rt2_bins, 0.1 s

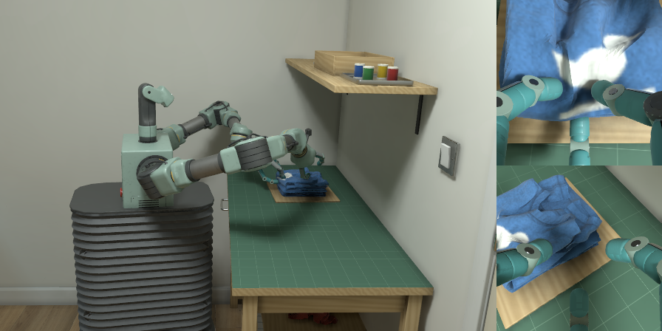R 624 -64 159, 52 63 -58, 48 -78 -41, 51, tips 0 -34 147, 29 17 147, -29 17 146. L 554 93 68, 69 -7 -72, 27 -90 34, 29, tips 0 21 147, 22 -12 147, -19 -11 147. Base. Camera -7 -1765 672, 21 94 -28, 98 -22 3

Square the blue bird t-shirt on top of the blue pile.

0 128 128 128 128 128 128 162 128 128 128 128 128 128 128 128 128 127 128 128 128 126 128 222 128 127 128 127 129 128 129 129 128 128 128 128
